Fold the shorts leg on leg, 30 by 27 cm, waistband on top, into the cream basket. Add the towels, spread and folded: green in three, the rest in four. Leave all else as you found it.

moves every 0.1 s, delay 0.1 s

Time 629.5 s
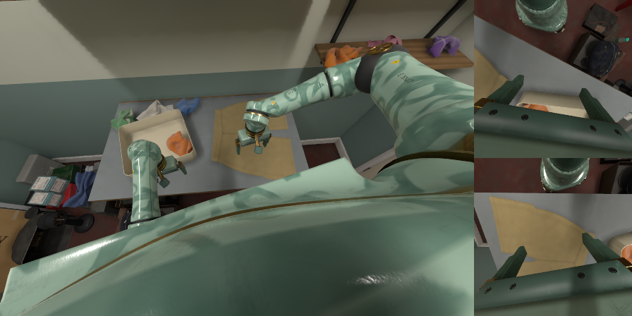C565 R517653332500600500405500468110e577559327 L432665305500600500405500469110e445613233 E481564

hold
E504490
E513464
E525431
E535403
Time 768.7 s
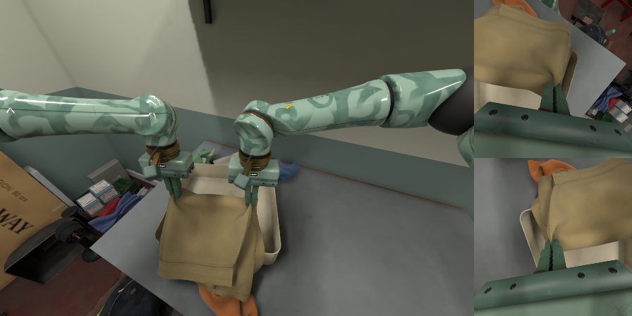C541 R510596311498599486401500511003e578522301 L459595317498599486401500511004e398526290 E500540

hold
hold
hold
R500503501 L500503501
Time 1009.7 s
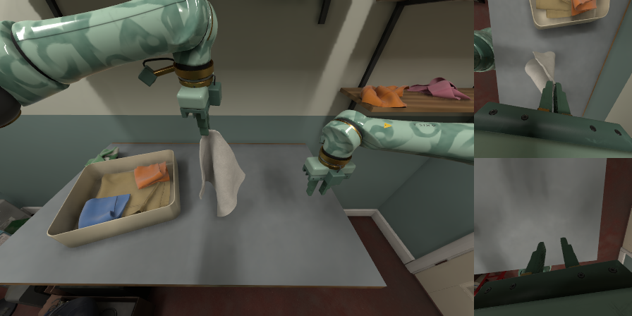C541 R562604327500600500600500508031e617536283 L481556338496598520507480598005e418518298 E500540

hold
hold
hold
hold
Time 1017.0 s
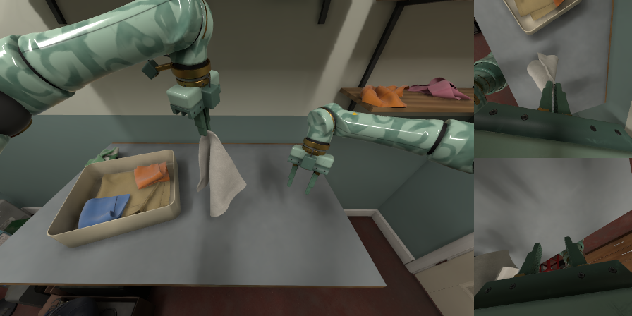C541 R549604331480594471584501446046e606542293 L481556338499598519544483588005e417523299 E500540

R487499503496515506500 L500499499500505500500
R487499503496514507500 L500499499500504500500
R487499504496514507500 L500499499500504501500
R487500503496514507500 L500500499500505501500
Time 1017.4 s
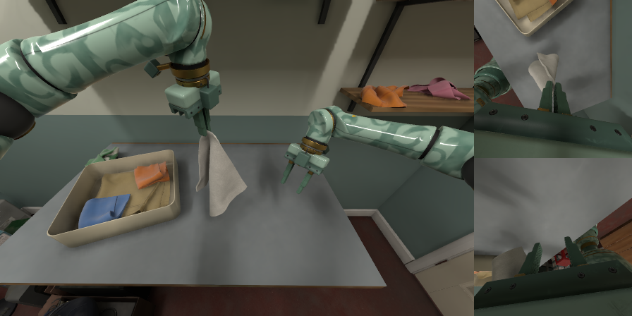C541 R544604332468590469572502431046e606547293 L481556338500598519551484585005e417524299 E500540

R487500503496515507500 L500500499499505501500
R486500503496515507500 L500499499499504501500
R486499503496514508500 L500499499500504501500
R486499503496514508500 L500499499500504501500
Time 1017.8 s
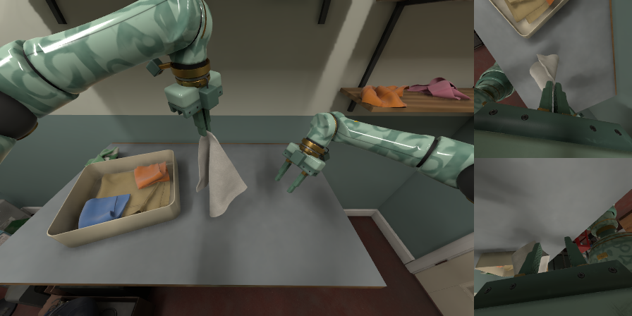C541 R538604334451583473552503415046e608552291 L481556338500598518557486581005e418524300 E500540

R486500504496515507500 L500500499500504501500
R486500504496515507500 L500500499500505500500
R487499503496514507500 L500500499500505500500
R490499502497511505500 L499499499500503501500
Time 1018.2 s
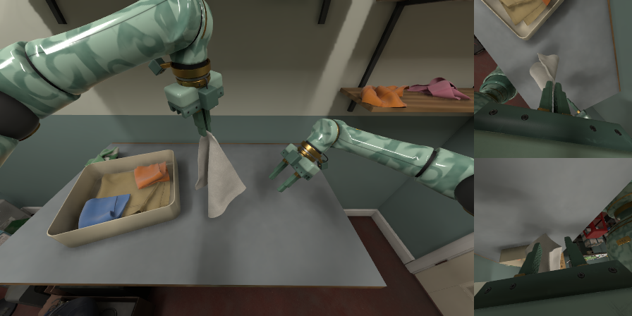C541 R532604336437575480532502405046e609557289 L481556337500598518563486577005e418525300 E500540

R493500501498507504500 L500499499500502501500
R496500500499503502500
R499500500
hold
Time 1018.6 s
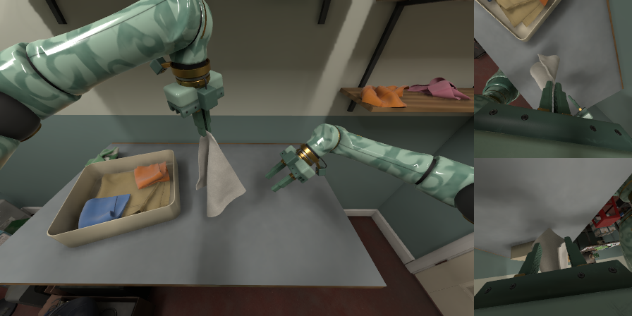C541 R528604336431571485521500402046e610560288 L481556337500598517566487574005e418525300 E500540

hold
hold
hold
R493499496500499500500
R485499492500498500500
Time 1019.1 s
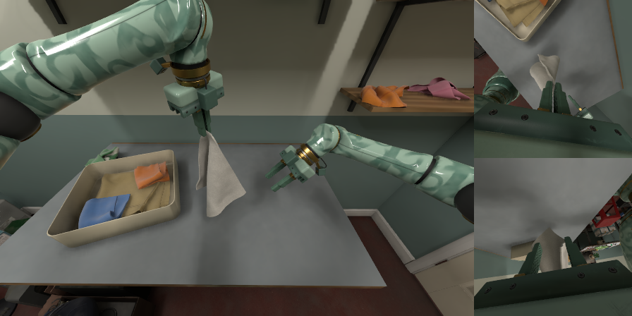C541 R528604337431571485521500402046e610560288 L481556337500598517566487574005e418525300 E500540

R478500489500497500500
R474500488500496500500
R472501488500496500500
R471501489500496500500
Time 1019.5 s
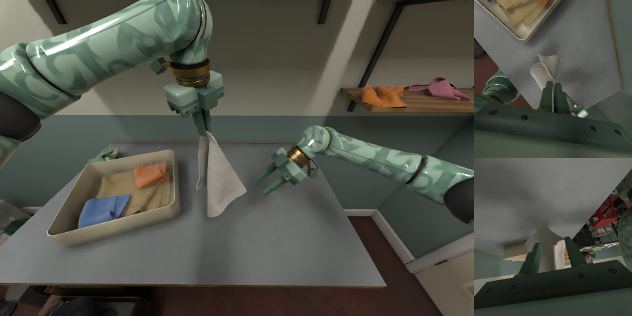C541 R520604333432571482525500403046e607561290 L481556337500598517566487574005e418525300 E500540

R470503490500497500500
R471505491500498500500
R478506493500498500500
R486504495
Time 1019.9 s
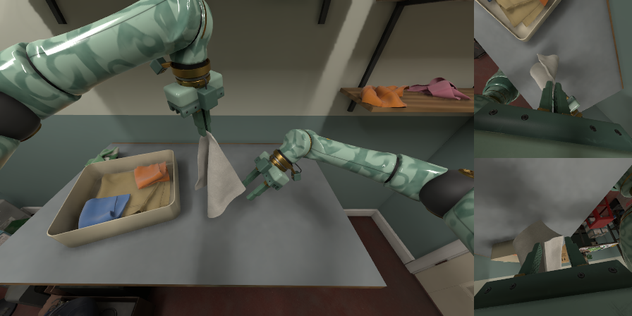C541 R508605329433571479529500404046e599563295 L481556337500598517566487574005e418525300 E500540

hold
R498500499
hold
hold
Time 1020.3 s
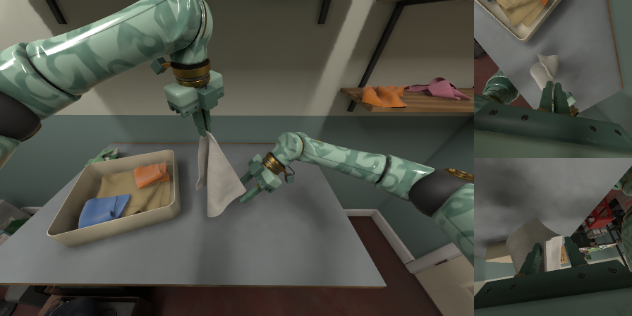C541 R503607327433571478531500405046e597563296 L481556337500598517566487574005e418525300 E500540

hold
hold
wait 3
R501500500500500500460 L500499499
R501500500500500500460
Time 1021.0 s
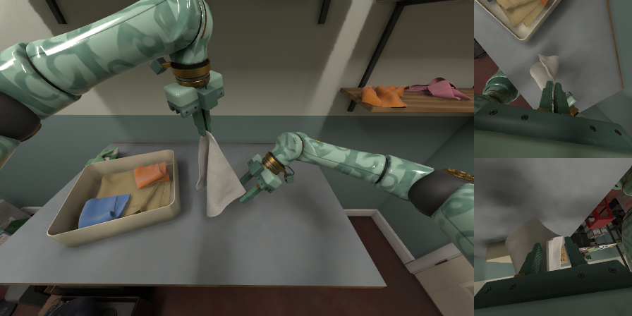C541 R503607327433571478531500405046e597564296 L481556337500598517566487574005e418525300 E500540

R500499500500500500460
R499499499500500500488
hold
hold
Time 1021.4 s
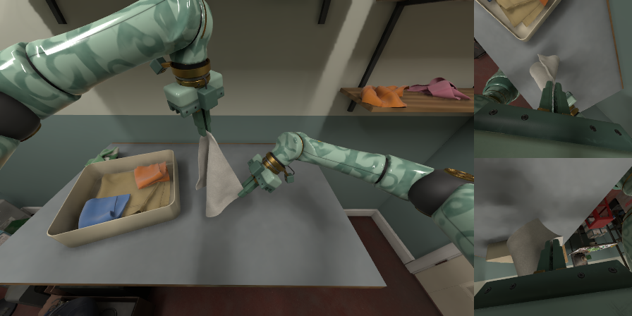C541 R503607328433571478531500405003e597563296 L481556337500598517566487574005e418525300 E500540

hold
hold
hold
hold
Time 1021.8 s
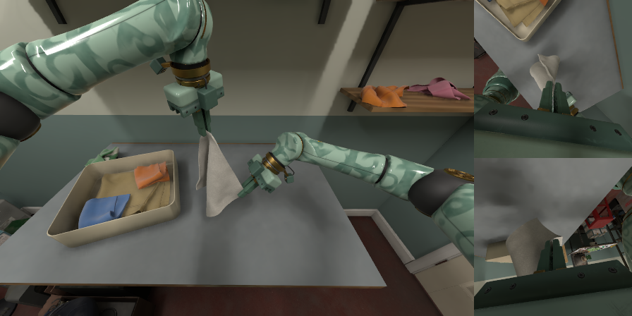C541 R503607327433571478531500405003e597564296 L481556337500598517566487574005e418525300 E500540

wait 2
R505497504503501497500 L499500502500498498500
R509493508505502494500 L498502504500495497500
R513489513506504491500 L496503507500492495500
R516487516508505488500 L495504510499491494500
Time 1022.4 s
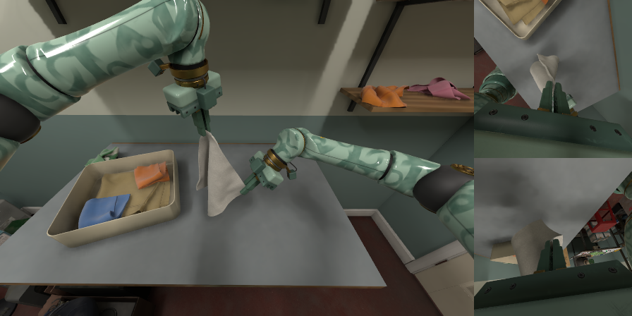C541 R506605330437575483529502404003e598561296 L481557339502598517561485578005e417526300 E500540

R516484518509505487500 L495506512499490493500
R516483519509505487500 L495507513500489493500
R517481521509506488500 L493508514501489493500
R517480522509506488500 L493509516501490492500e492518500
